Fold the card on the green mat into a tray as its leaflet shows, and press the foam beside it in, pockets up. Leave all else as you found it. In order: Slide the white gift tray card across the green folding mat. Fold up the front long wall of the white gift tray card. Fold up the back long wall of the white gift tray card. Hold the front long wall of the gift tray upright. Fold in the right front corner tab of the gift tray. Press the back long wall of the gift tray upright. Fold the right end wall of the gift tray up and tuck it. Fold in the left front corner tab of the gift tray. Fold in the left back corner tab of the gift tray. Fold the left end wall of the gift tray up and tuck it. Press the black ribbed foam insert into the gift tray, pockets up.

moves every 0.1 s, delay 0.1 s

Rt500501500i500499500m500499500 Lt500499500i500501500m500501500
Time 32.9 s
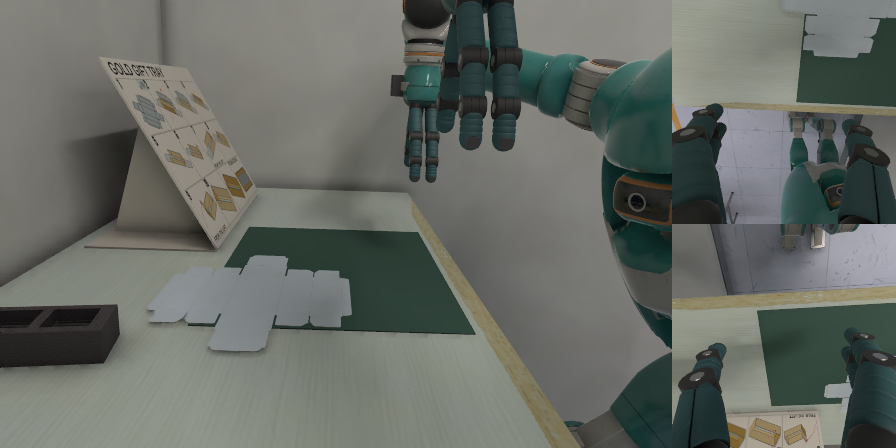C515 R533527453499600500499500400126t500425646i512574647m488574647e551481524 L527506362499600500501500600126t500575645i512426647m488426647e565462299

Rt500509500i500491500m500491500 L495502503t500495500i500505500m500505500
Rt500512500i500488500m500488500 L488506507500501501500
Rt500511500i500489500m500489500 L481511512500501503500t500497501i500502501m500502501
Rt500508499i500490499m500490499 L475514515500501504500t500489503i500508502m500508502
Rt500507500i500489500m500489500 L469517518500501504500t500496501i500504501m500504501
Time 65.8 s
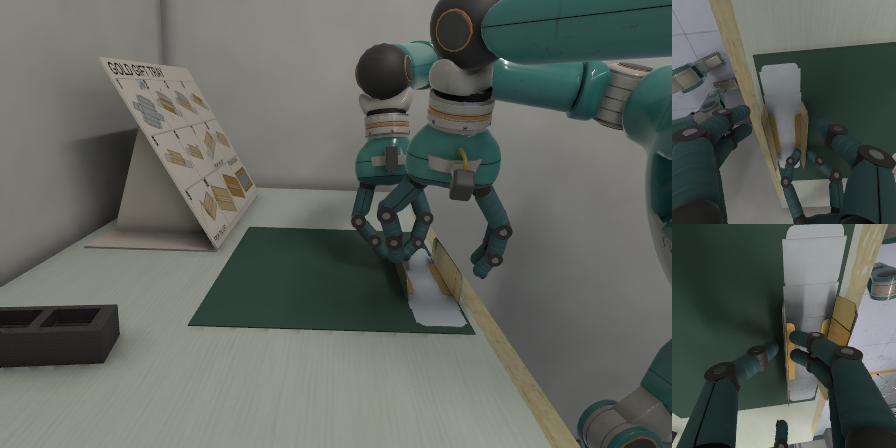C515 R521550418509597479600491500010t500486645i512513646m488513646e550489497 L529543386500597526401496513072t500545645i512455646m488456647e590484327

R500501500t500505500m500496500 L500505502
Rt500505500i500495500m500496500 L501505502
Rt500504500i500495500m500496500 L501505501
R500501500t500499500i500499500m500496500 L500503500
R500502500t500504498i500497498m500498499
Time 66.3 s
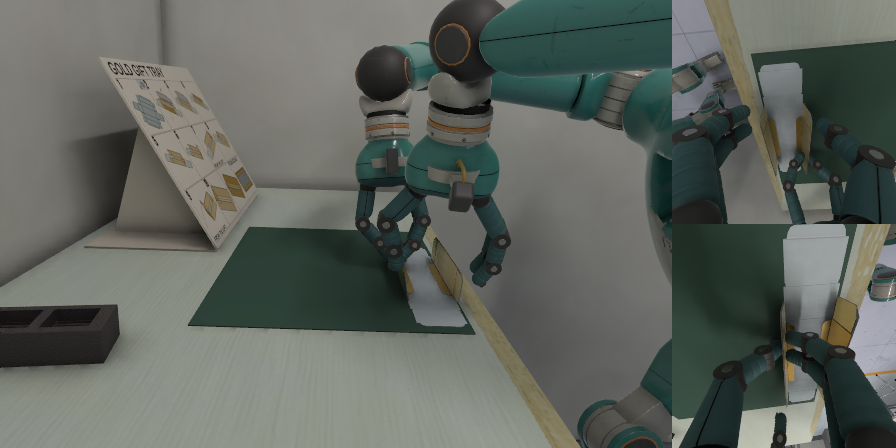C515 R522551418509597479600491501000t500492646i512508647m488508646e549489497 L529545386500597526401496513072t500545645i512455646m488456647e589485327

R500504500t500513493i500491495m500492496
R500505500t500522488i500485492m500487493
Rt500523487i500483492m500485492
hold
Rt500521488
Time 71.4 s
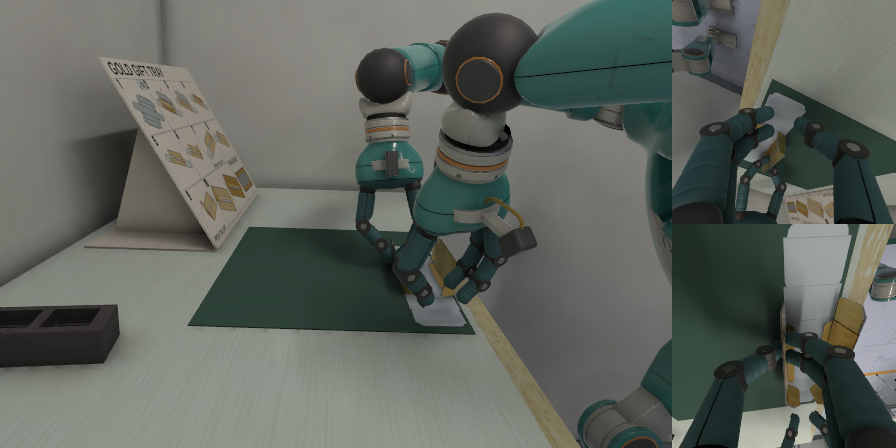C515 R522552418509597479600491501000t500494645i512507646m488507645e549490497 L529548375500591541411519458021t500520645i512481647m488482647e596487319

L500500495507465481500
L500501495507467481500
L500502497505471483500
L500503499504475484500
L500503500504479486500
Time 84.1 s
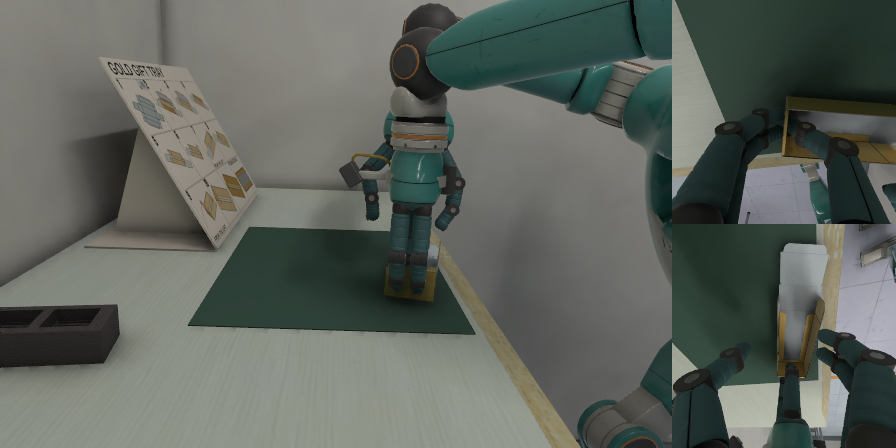C515 R526537417490597479598506483073t500455645i512545647m488544647e552478501 L521551390499600498525502597000t500509644i512495645m488494646e580481346

R509501497498513500500 L482501494498519501500
R509504498498512500500 L485501495498516501500
R508507498498511499500e501497501 L488501496498513501500
R507509498498510499500 L491501497498510501500
R505509498499508500500
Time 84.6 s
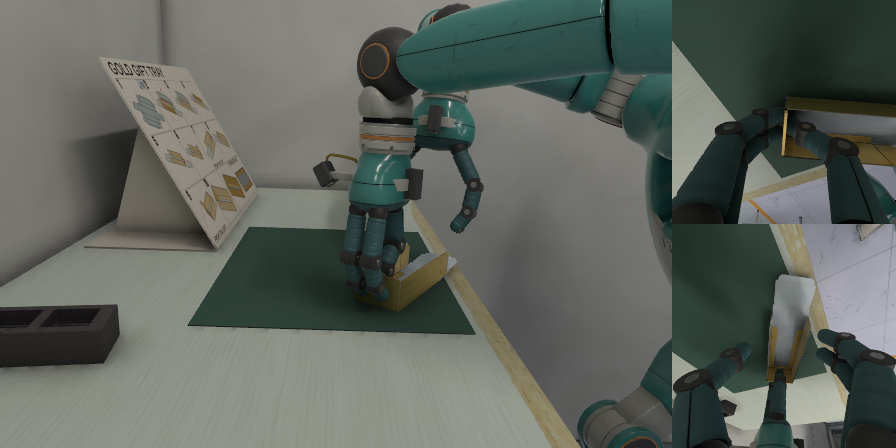C515 R531538416486597479591504460073t500455645i512545647m488544647e553477501 L512552386496600495555506583000t500509644i512495645m488495646e577485350

R504510499500506500500 L499501499500502500500
R503510499
R501508500500501500500
R500505500 L500501500
hold
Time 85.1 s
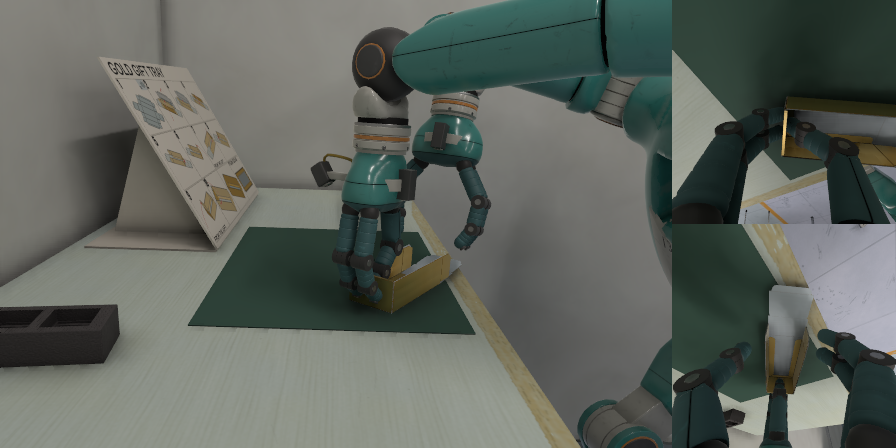C515 R533543415484597480587504451073t500455645i512545647m488544647e552478500 L511552386496600494560507580000t500509644i512495645m488495646e577485351

hold
hold
R501510498t500509500i500492500m500492500
R501518497500499500500t500512500i500488500m500488500
R500517498500498500500t500512500i500488500m500488500
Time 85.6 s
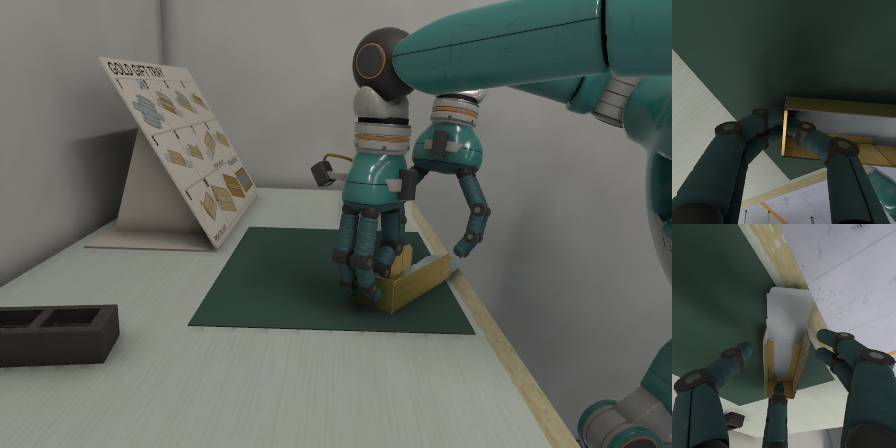C515 R533547415485597480587504451066t500458646i512542647m488542647e552479500 L511552386496600494559507580000t500509644i512495645m488495646e577485351

R499510499t500512500i500488500m500488500
R499505499500499501500t500512500i500488500m500488500 Li500514493
R499502499500498501500t500512500i500488500m500487500
R500500499500498500500t500512500i500487500m500487500
R500500500500498500500t500502499i500498499m500498499
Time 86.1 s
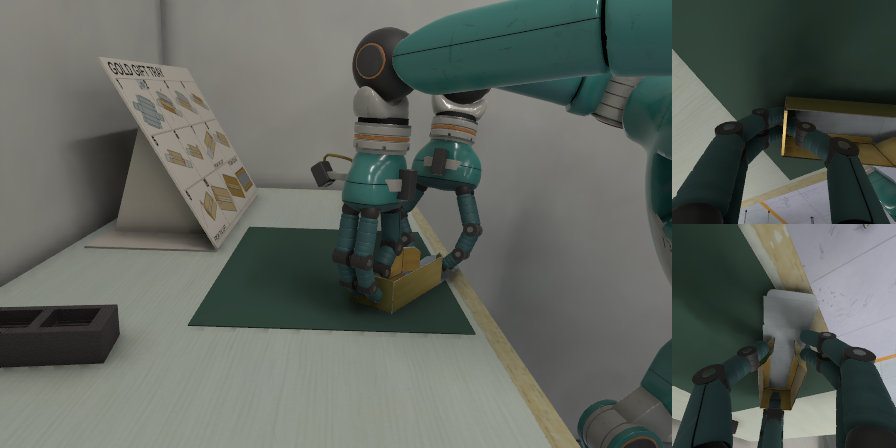C515 R533551414484597479589504454031t500476646i512524647m488524647e551482499 L511552386496600494559507580000t500509644i512495645m488495646e577485351

Rt500504497i500497498m500497498
R499500500500498500500t500511496i500491497m500491497
R499500500501498500500i500491498
R500500500501498501500
R500500499500497501500
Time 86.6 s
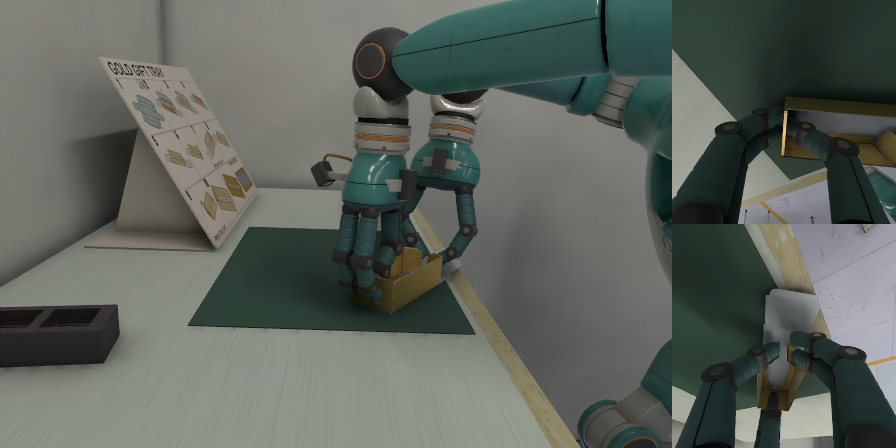C515 R532551414485597480590505457008t500488642i512513644m488514645e551482499 L511552386496600494559507580000t500509644i512495645m488495646e577485351

R499500500500497501500t500502500i500497500m500497500
R499500500501497500500i500498500m500498500
R499500499501497500500t500500501m500499500
R498500497500496501500i500500501m500500501
R498500497500496501500t500497502i500501501m500501501
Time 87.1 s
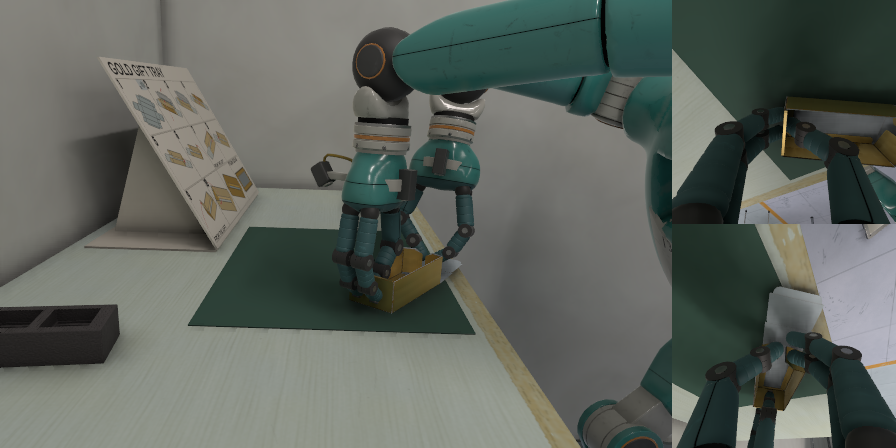C515 R532550414485597479593507463003t500491642i512510644m488511644e551482499 L511552386496600494559507580000t500509644i512495645m488495646e577485351

R498500497501495501500t500496502i500502501m500502501e500498497
R497500497501494501500
R497500497501495501500
R498500498501496501500
R499500499500497501500i500501501
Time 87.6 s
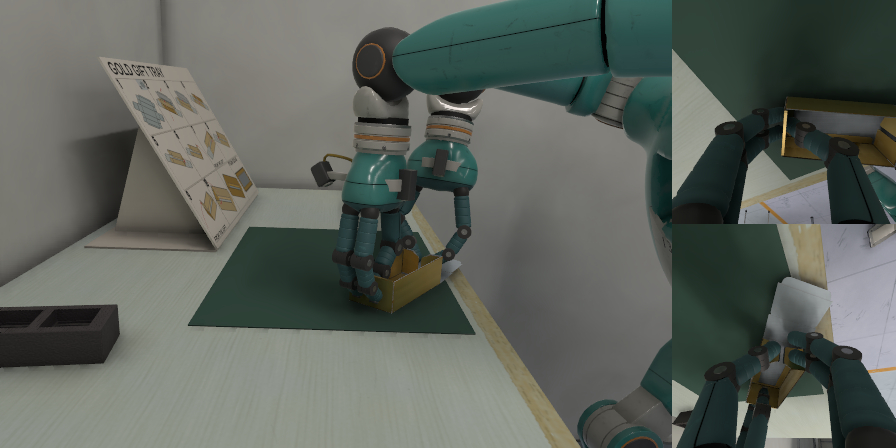C515 R531550412485597479596509472008t500487644i512512645m488512645e551482497 L511552386496600494559507580000t500509644i512495645m488495646e577485351

Rt500498501i500502501m500501501
Rm500502501
hold
Lm500517491
R504499506500503500500t500497500i500502500m500502500
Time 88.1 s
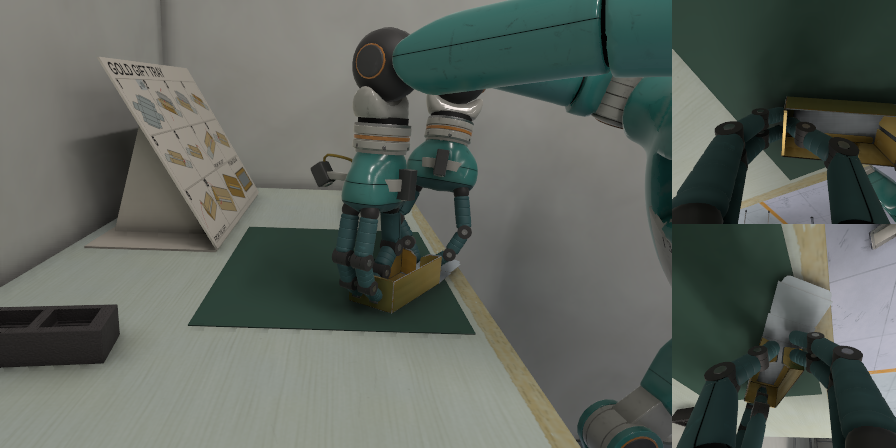C515 R531550412485597479596509474010t500486645i512514646m488514646e551482497 L511552386496600494559507580000t500508644i512495645m488495646e577485351

R510497514498507499500t500496500i500503500m500503500
R514496518495515498500t500495500i500504500m500504500
R515496519492524497500i500504500m500504500e508492528
R514496517489531496500
R512497514487536494500
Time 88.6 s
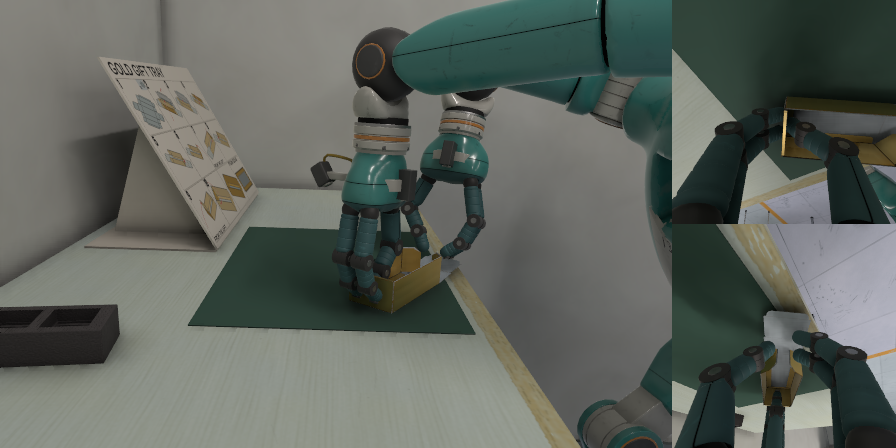C515 R537549420481595475585503447019t500481645i512518646m488518646e553480506 L511552386496600494559507580000t500509644i512495645m488495646e577485351

R510498511486538492500
R507498509485537492500
R506499506484537491500
R505500505483537490500e506504516
R504500504483535490500
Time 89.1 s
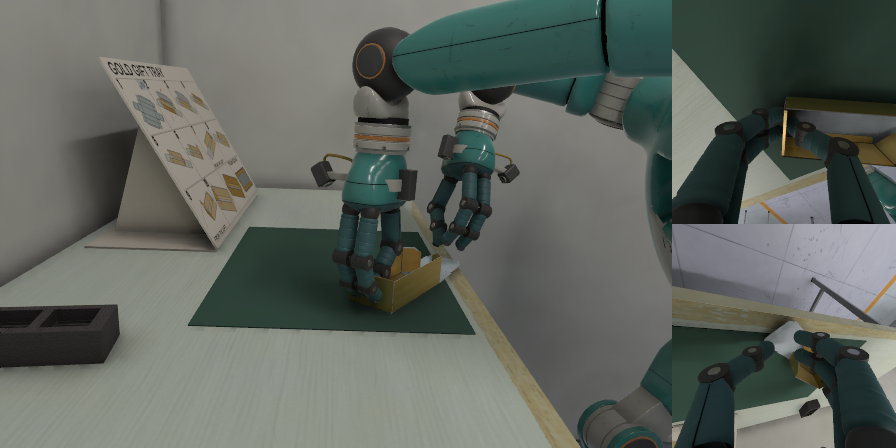C515 R541547425474590464529472409021t500481645i512519646m488519646e556482518 L511552386496600494559507580000t500509644i512495645m488495646e577485351

R503500503484533490500
R502502502485530490500
R501503501485527490500
R501503500487522491500
R500504500490518493500
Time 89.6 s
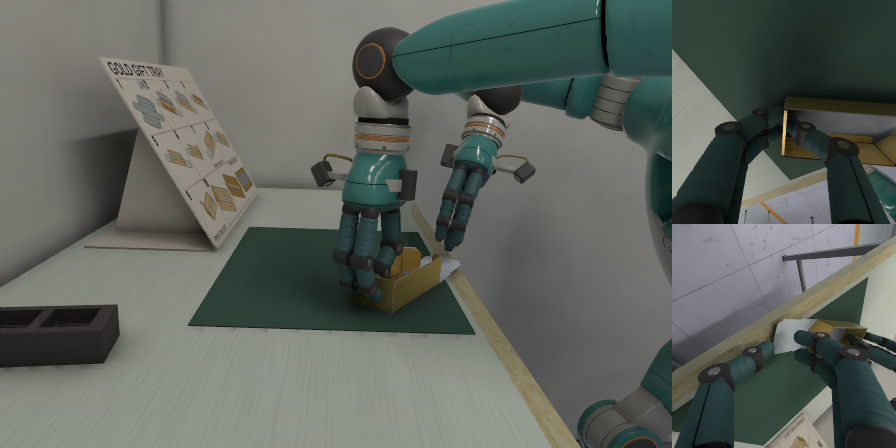C515 R542548426467583456470446421021t500481645i512519646m488519646e558486525 L511552386496600494559507580000t500509644i512495645m488495646e577485351

R499505498492514495500
R498507498494510496500e499505500
R499505498496505498500
hold
R500500500500500500500
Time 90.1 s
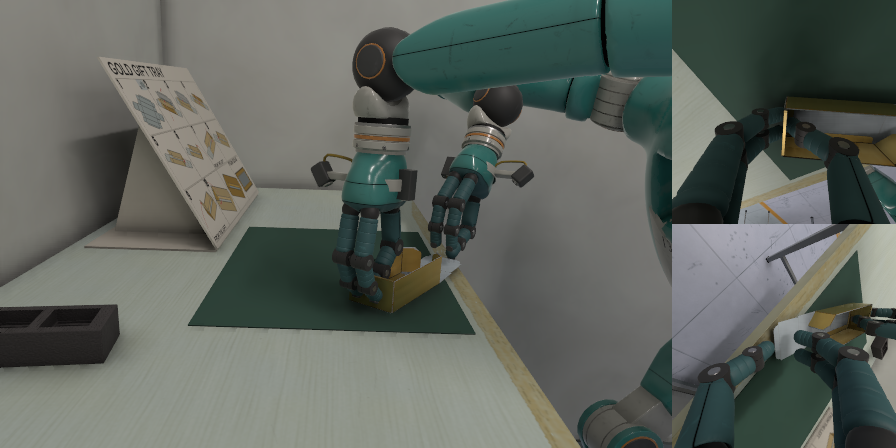C515 R541550425465581452452441435021t500481645i512519646m488519646e558490526 L511552386496600494559507580000t500509644i512495645m488495646e577485351

hold
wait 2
R498501499 L498501499505500497500
R496501499 L497501497509500493500
R497501499 L497501497511500491500
R499500499 L498501497510500492500
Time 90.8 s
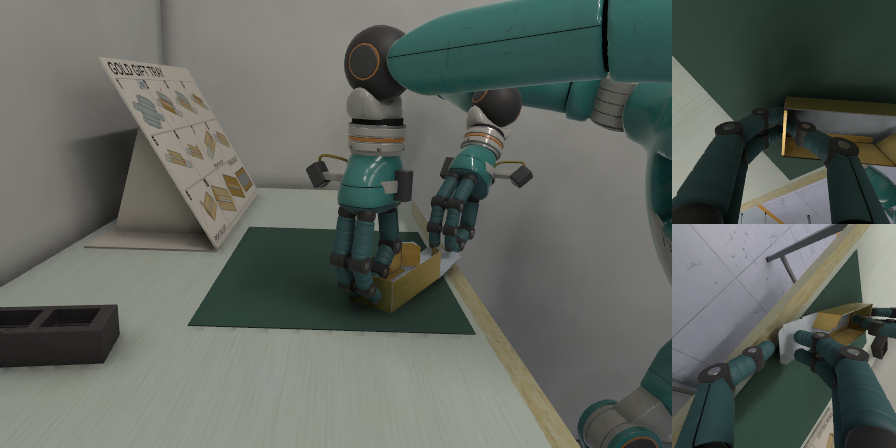C515 R541550425465581453452441435021t500481645i512519646m488519646e558490526 L510552385501600501560499580000t500509644i512495645m488495646e577487351

R497500497501500499500 L499500498506500495500
R494500494502500499500
R492501491502500498500 L500500501500500501500
R491501489503500497500 L500500501498500502500
R491501488504500497500 L500500501495500503500
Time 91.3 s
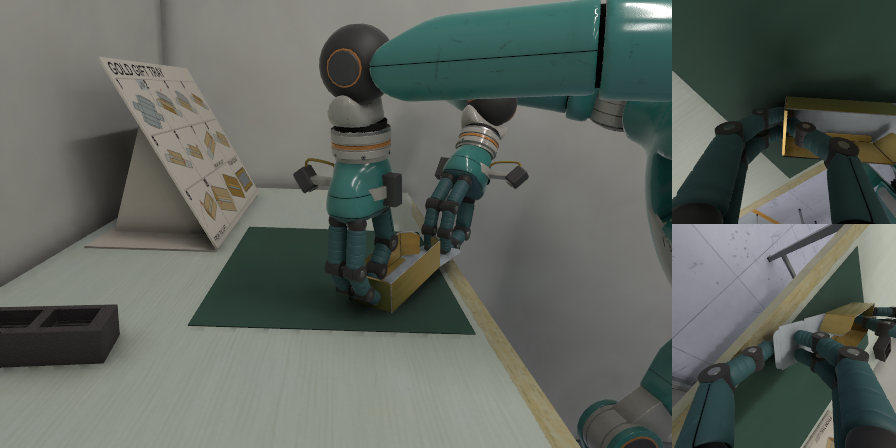C515 R538551423466582454451443434021t500481645i512519646m488519646e556490522 L510552385508599511559487580000t500509644i512495645m488495646e576491353

R491501488505500497500 L501500502493500505500
R491500488505500497500 L502501502493500506500
R491500489 L502501502493499506500
R494497492496500503500 L502501502494500505500
R496493496489500508500 L501501501495500504500
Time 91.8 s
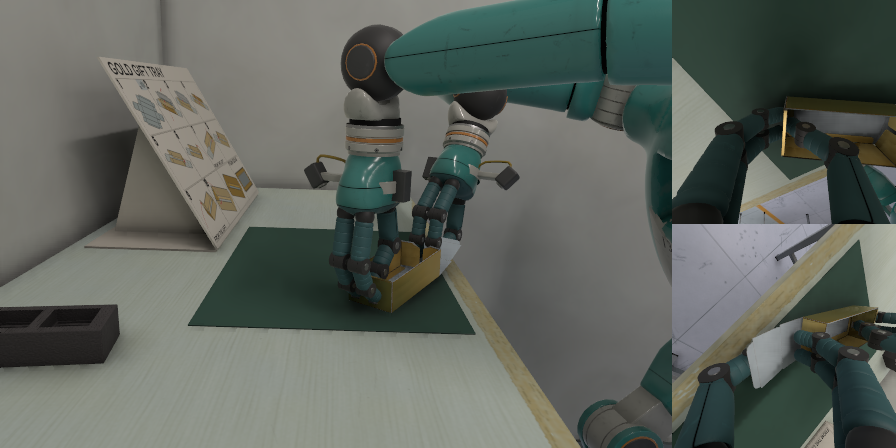C515 R534551416471587461448451430021t500481645i512519646m488519646e553489513 L511552385499600499559501581000t500509644i512495645m488495646e577487351

R498490498485500511500
R498490497486500511500
R496493492491500507500e502504505
R494497489497499503500e497500492
R493499487504496501500 Le501500501
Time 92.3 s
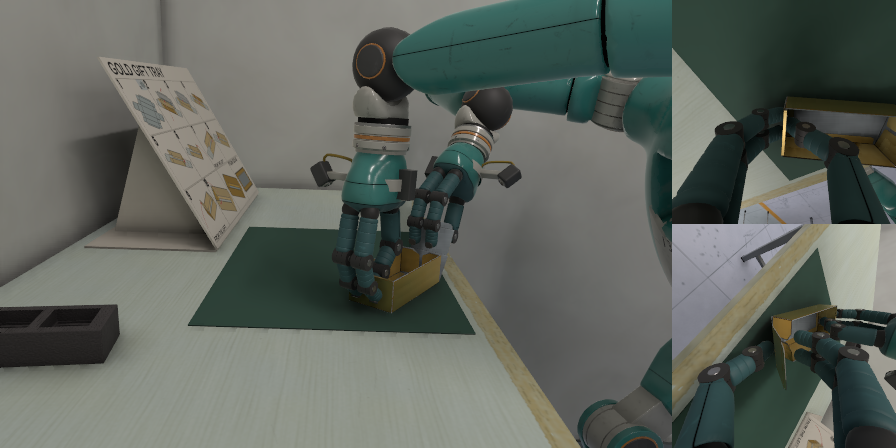C515 R532546413459572444458430442021t500481645i512519646m488519646e555493519 L511552386496600495559507580000t500509644i512495645m488495646e577485351

R495500487510492500500
R499496489513483501500
R504500493514474502500
R505499494515470502500
R505499495517470502500t500500501
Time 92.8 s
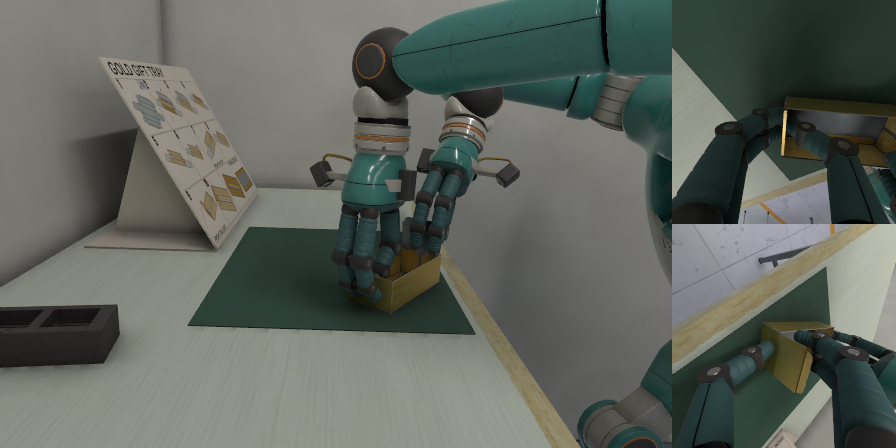C515 R531546407470580448477441423021t500480645i512519646m488519646e553487511 L511552386496600495559507580000t500508644i512495645m488495646e577485351

R504499495517470501500
R504499496517470501500
R504500497518471503500
R504500497519472505500
R503499498520473507500
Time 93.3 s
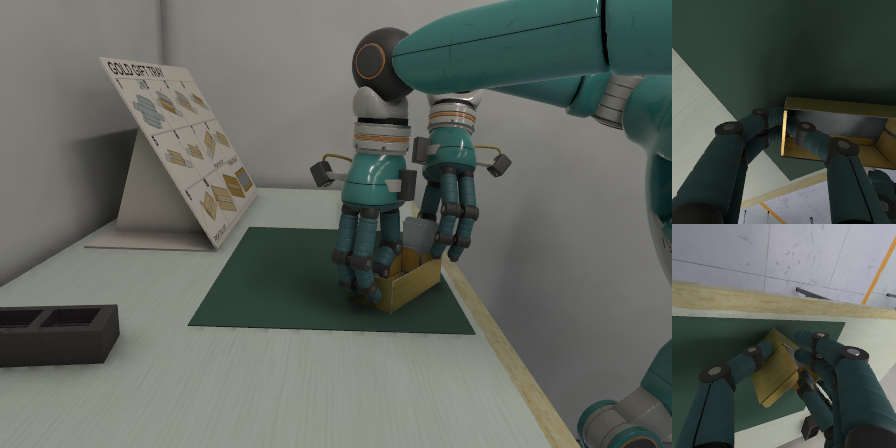C515 R534546406491594466528470409022t500479646i512519646m488519646e551483498 L511552386496600495559507580000t500508644i512495645m488495646e577485351

R503499499520473508500t500502499e501488466
R502499501521474509500
R501499501522476510500
R501499501521477513500
R502500500519478516500e508486470
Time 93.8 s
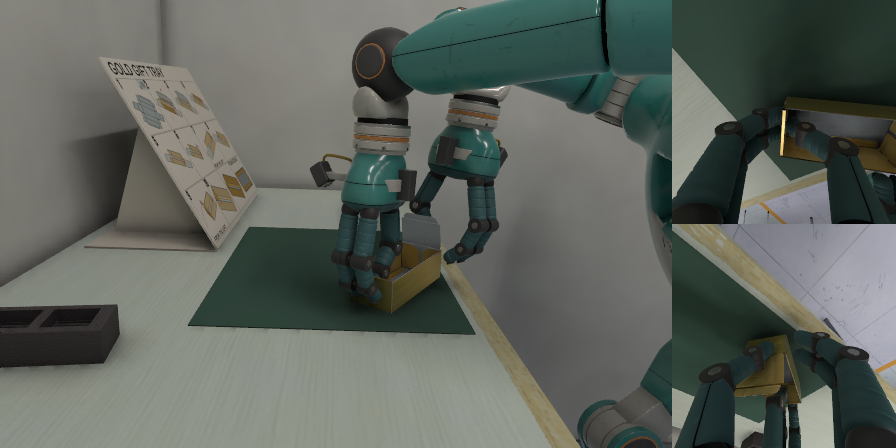C515 R535545406484599499571511430021t500481645i512519646m488519646e552478480 L511552385496600495559507580000t500508643i512495645m488495646e577485351

R501500499517477518500
R500501499514475518500
R498502498508472515500
R496503497503468512500t500498500e500493512 Li500515493m500519489
R493503495503467507500t500496501e499494516
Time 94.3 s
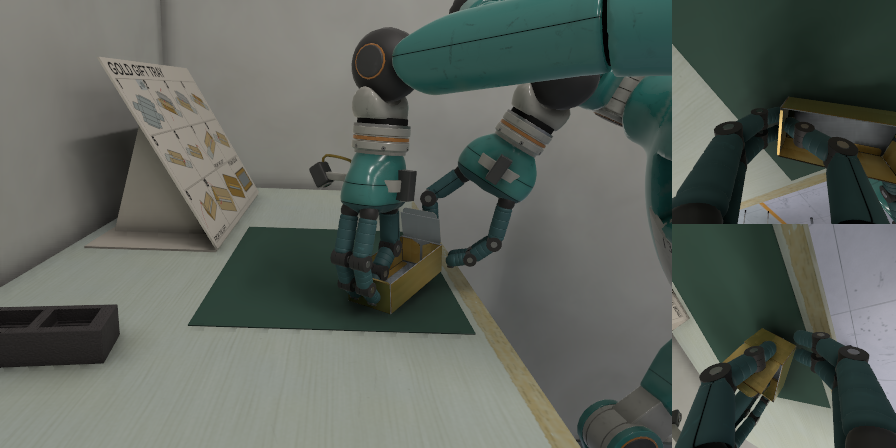C515 R535545407451587510583550475018t500484644i512519646m488519646e555472471 L510552385495600494559507581000t500507643i512493646m488493646e577485351

R492502493506467503500t500493502 Lt500486492i500517492m500522488
R493502493506466501500t500489504
R494503496503465499500t500485506 Lt500489494m500526486
R495503498501465498500t500481508 Lt500486492m500521490
R495502499500465497500t500478509
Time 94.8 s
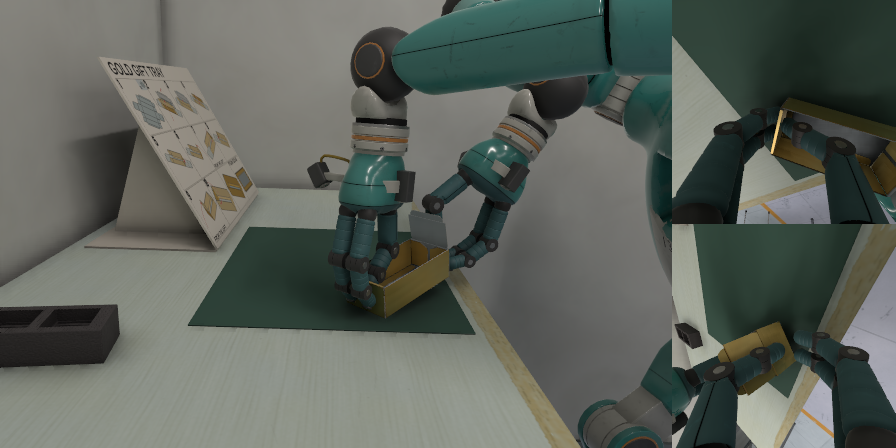C515 R534546405447583485577555532009t500493640i512519646m488519646e554470482 L510552384495600494559508581000t500504642i512492646m488489647e577485351

R495502500500466497500t500475509e501503534
R492501502501469497500t500473508
R488500503501479497500t500472508 Lm500524490
R485501503501490497500t500471507 L504501507
R486501502501498497500t500469507 Lm500523490
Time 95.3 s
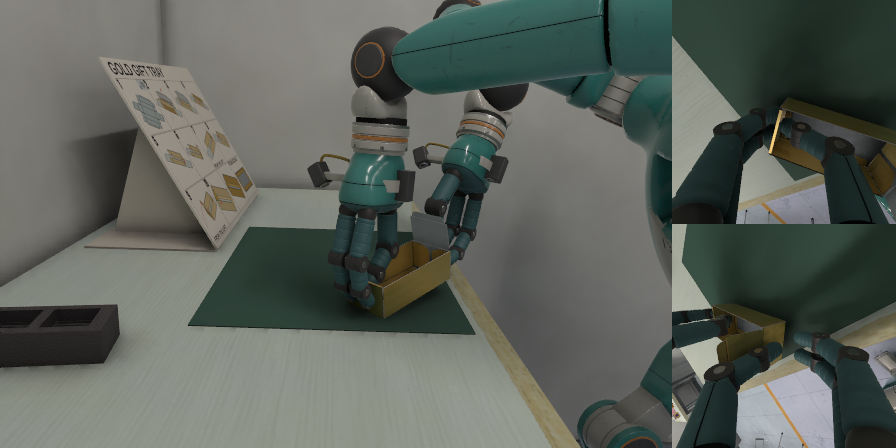C515 R533546407466586463550550570012t500489642i512519646m488519646e554471499 L510552384495600493559508581000t500503642i512491647m488487648e577485351

R487501501501501498500t500468506 Lt500489493
R490501499t500467506 Lm500524489
Rt500466505
hold
R494502494t500467505 Li500523489
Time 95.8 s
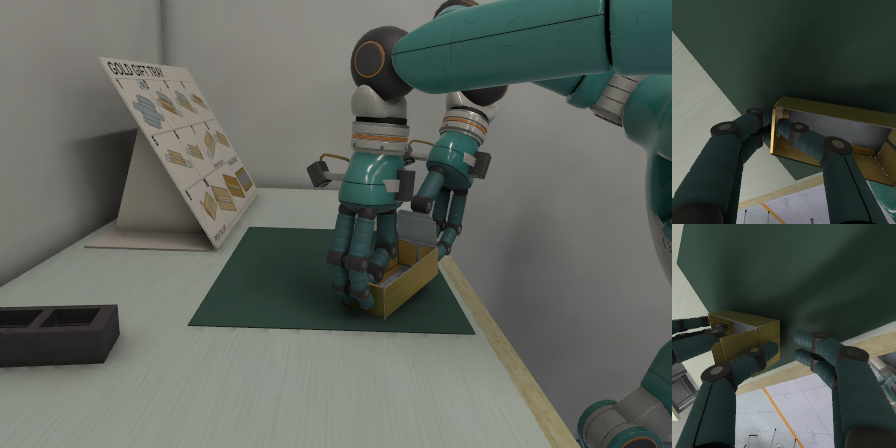C515 R530546410469588464550547573017t500485644i512519646m488519646e554471500 L510552383494600493558509581000t500500640i512487648m488486648e577485351

Rt500467505
hold
Rt500467505
R495503495499500497500 Lt500492495
R496504497498500495500
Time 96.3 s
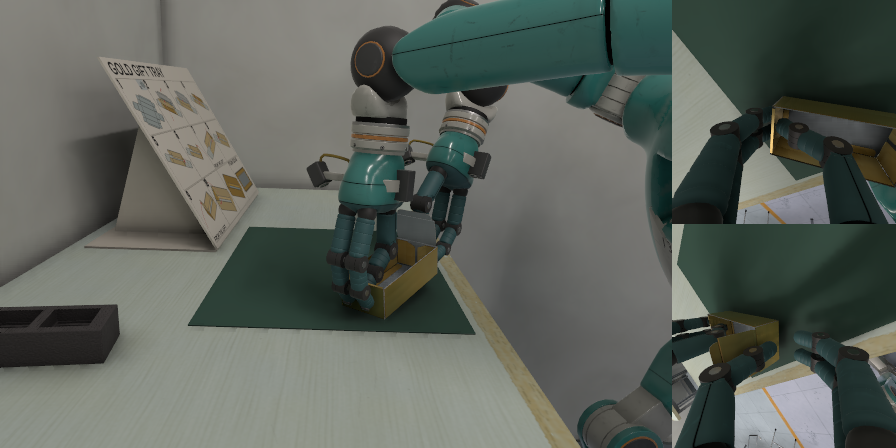C515 R530546410469588464550547573018t500483644i512519646m488519646e555471501 L509552383494600493558509581000t500499640i512487648m488486648e577485351

R498506499499501495500
R500507501502501496500t500468504
R501507502503500496500t500470503
R502507502503500497500t500474503
R502505503t500478502
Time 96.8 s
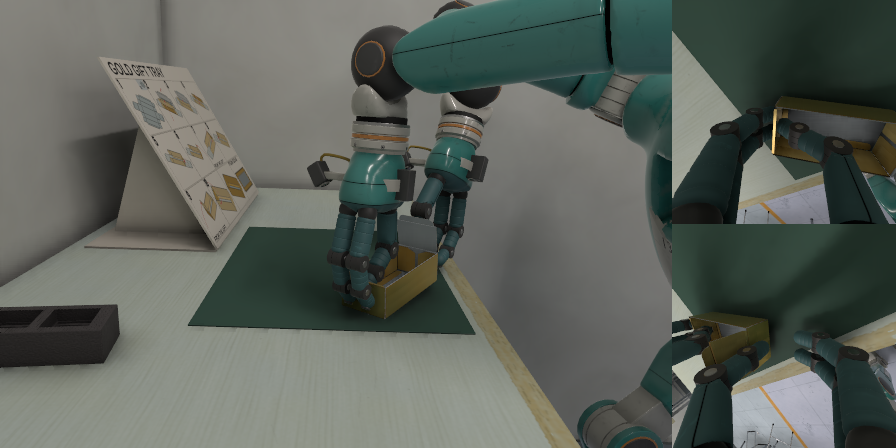C515 R532549413475591467553541574028t500473647i512519646m488519646e554472502 L510552383495600493558509581000t500500640i512487648m488487648e577485351

R503503503t500482502
R502502504t500487501 Lt500490494
R502501503t500491501 Li500522490m500523490
R500500501t500495501
Rt500499501
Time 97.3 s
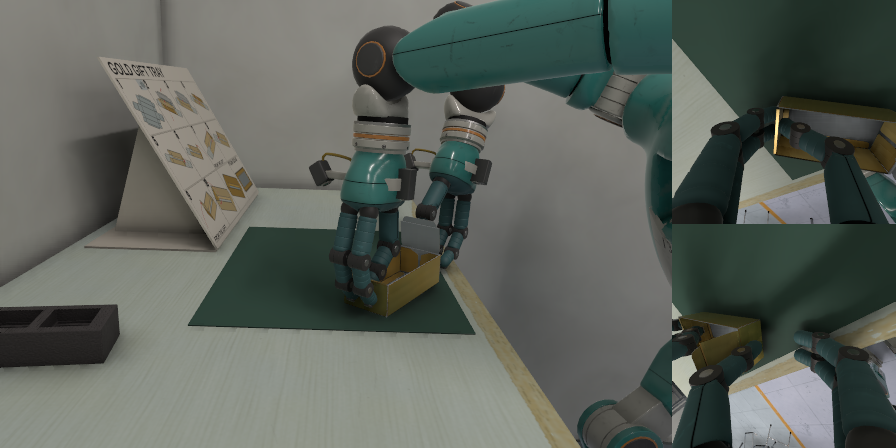C515 R534551416476592468553540574035t500466648i512519646m488519646e555472504 L510552385495600494559508581000t500502641i512489647m488488648e577485351

R499500499t500502500
Rt500503500
Rt500504499 Lt500488493i500519491m500521491
R500501500t500505499
R502501502501501498500t500506499e501496500
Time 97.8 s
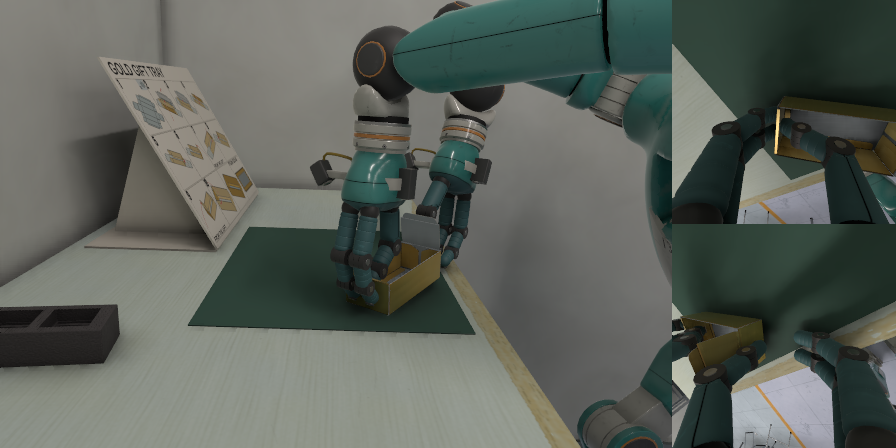C515 R534550416476592468554540574030t500472648i512519646m488519646e555472504 L511552385495600494559507581000t500503641i512490647m488489648e577485351

R502501504t500506499
R502500503501500499500t500505498
R502500503501500499500t500504499
R502500502
hold
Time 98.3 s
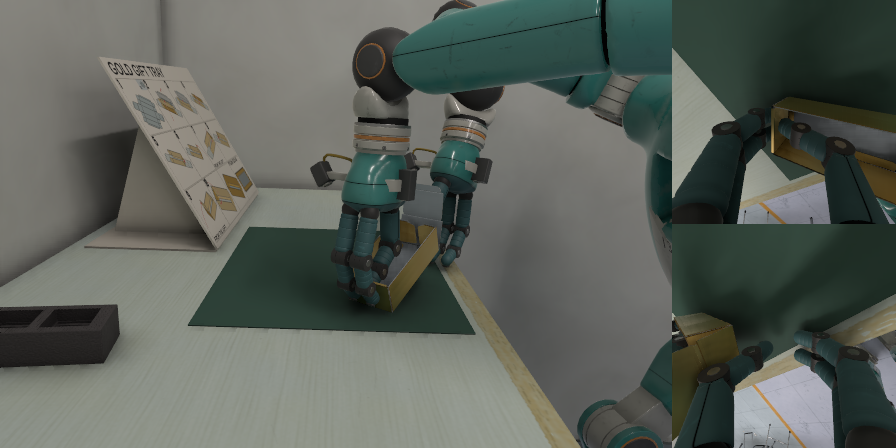C515 R535551417478593470555538575022t500480646i512519646m488519646e555471504 L511552386496600495559507580000t500502640i512490647m488490648e577485351

hold
hold
hold
hold
L501501501497500502500
L501501501493500505500
